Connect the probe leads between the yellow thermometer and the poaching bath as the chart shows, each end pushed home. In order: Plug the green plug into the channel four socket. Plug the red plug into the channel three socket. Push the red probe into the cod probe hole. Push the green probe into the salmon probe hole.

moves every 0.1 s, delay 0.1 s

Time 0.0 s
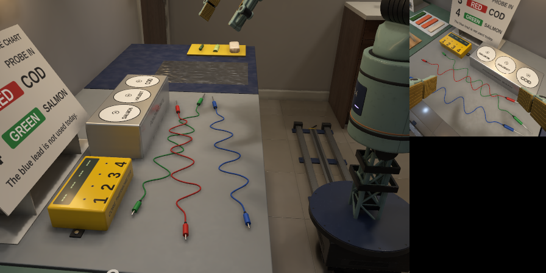C529 R510546501447580473460505592176e629394559

hold
B500502500
B500508500
B500517500
B500526500
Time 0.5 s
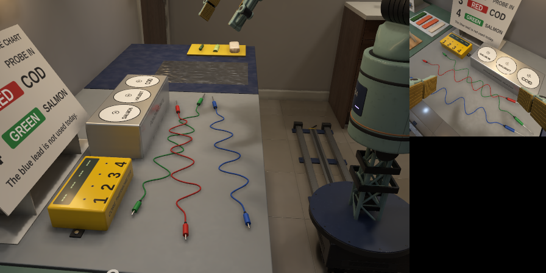C529 R509546498447580473460505592176e629394555

B500534500
B500541500
B500547500
B500553500
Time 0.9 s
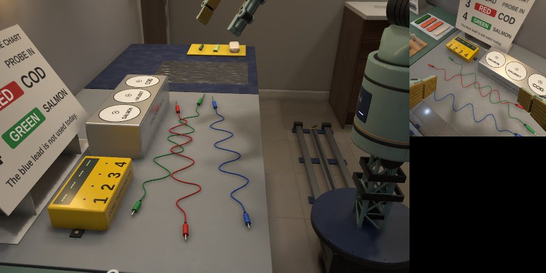C529 R508546480447580473460505592176e628394538

B500558500
B500561500
B500563500
B500565500
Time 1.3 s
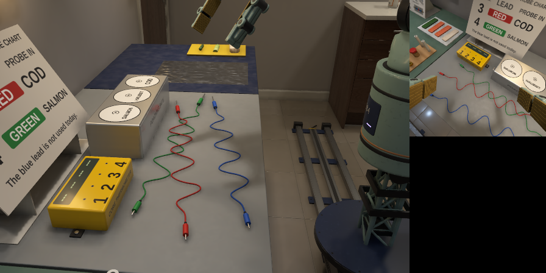C529 R505546454447580473460505592176e625394512

B501566500
B501565500
B499563500
B500561500
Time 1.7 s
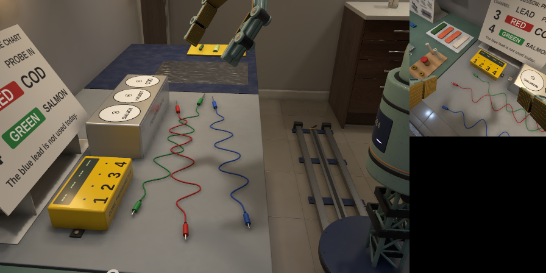C529 R502546426447580473460505592176e622394483

B501557500
B500552500
B500546500
B500539500
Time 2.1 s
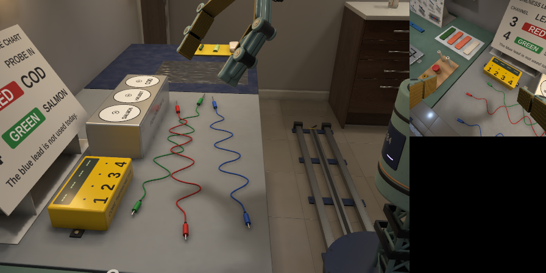C529 R500546403447580473460504592176e619394460

B500532500
B500524500
B500516500
B500508500
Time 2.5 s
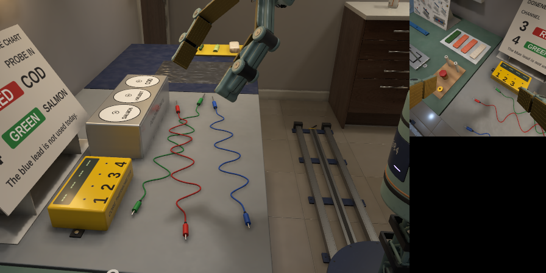C529 R498547392447580473460504592176e618394449

hold
hold
hold
hold
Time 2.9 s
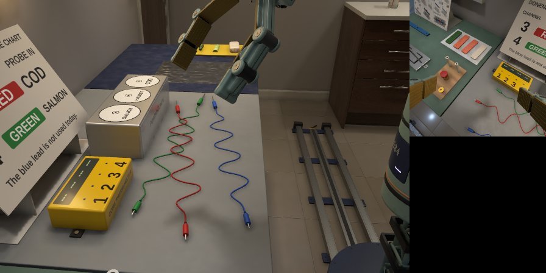C529 R499546391447580473460504592176e618394449

hold
R495511507502499498460
R490522513503498496460
R487527515504495495460
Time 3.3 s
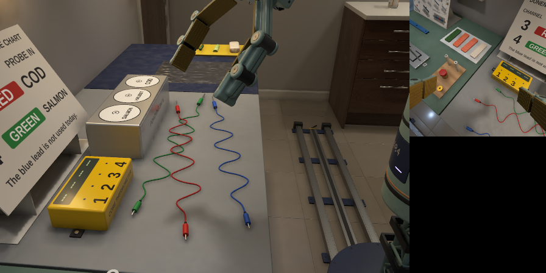C529 R496551394450582474459503591167e614395448

R490525514505491495460
R490524514505489495460
R489526514504487494460
R489526514502486495460
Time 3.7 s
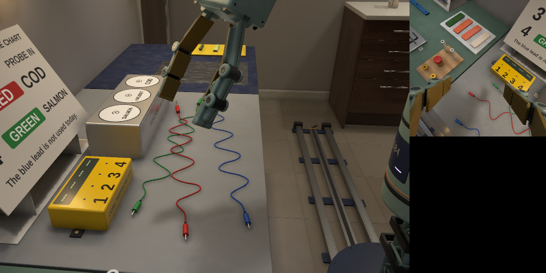C529 R491563400463588472442501582102e601401449

R488528515500485496460
R487529514498483496460
R486529514496483497460
R486528513494483499460
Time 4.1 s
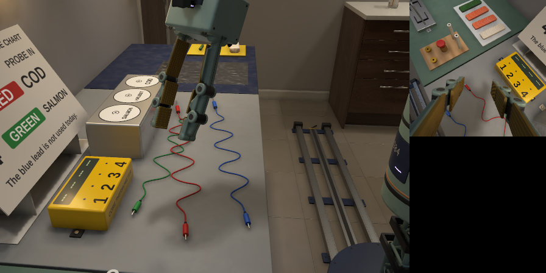C529 R486574406475589463426507567052e583409453

R487528512493484501471
R486528512492484502500
R486528511490485504500
R486529511489487506500
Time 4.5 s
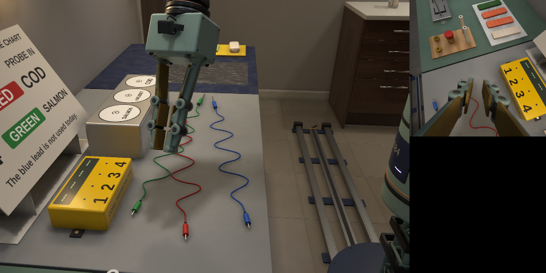C529 R480587411484584448412511546023e565422462

R486529510488488508500
R485530509488489509500
R485530507489490510500
R484531506490492510500
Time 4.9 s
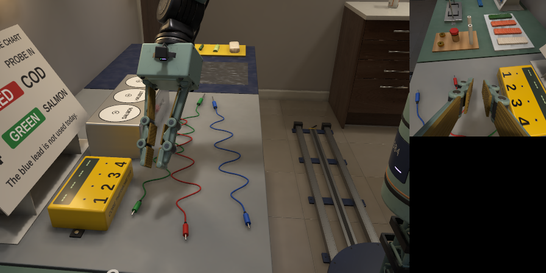C529 R474599415485572433404506527023e548437472

R484531504493495508500
R485530502495498505500
R488524499
R491519498
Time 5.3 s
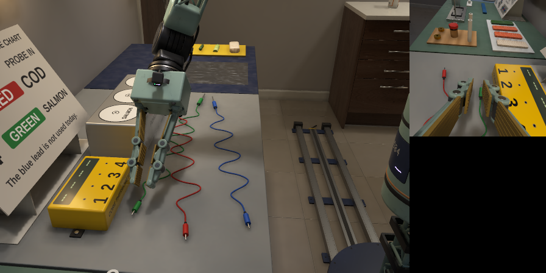C529 R467612416484566426402501521023e536452476

R496510498
hold
R500500500
hold
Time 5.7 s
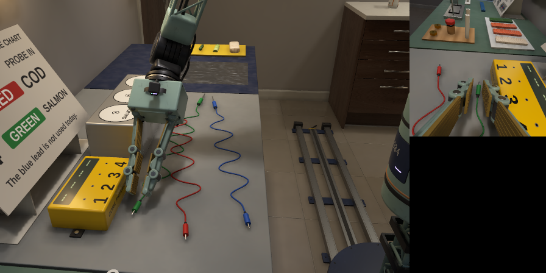C529 R466614415483565426402500522023e534454476

R500501499
R499507498
R498514496
R498516497
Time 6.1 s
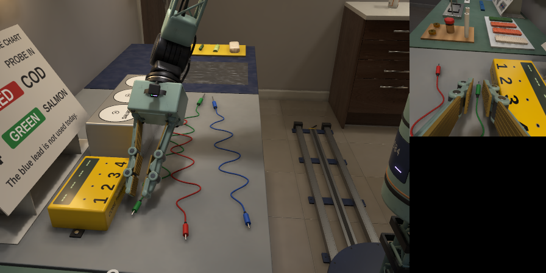C529 R465618414483566427403500522023e533457475

R499511498
R499506500
hold
hold
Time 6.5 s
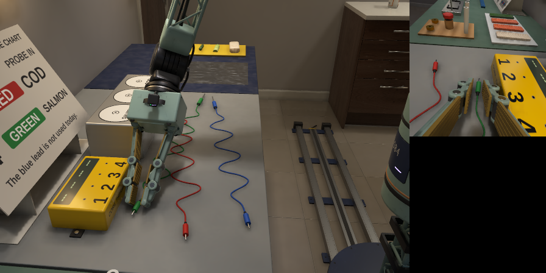C529 R465621414483566426403500522023e531459475

R500500500500501500477
hold
hold
hold
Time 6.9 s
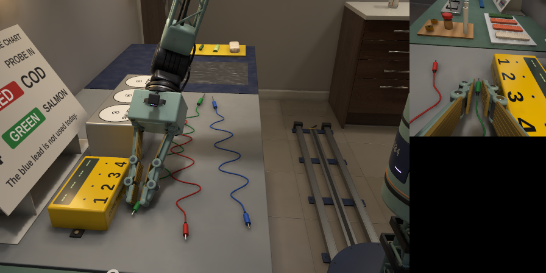C529 R465621414483566426403500523011e531459475

hold
hold
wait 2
R499487501501499501500
R499475501503498502500
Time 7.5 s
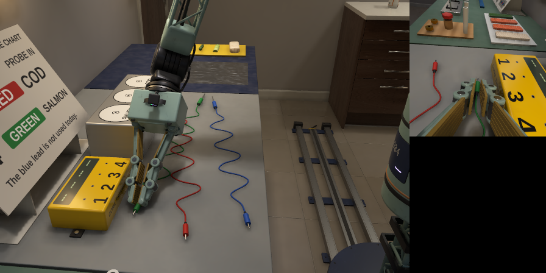C529 R465619414482565426403499523010e532458475

R499475502509495503500
R497483502514493505500
R497488502516491505500
R497489502517492506500
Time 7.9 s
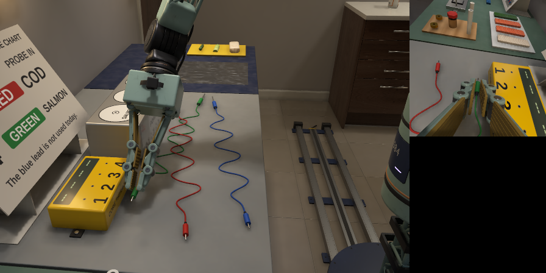C529 R464610415484575436401490512010e540447470

R496490503517492506500
R497490502517492505500
R496490503518492505500
R496491503518492505500
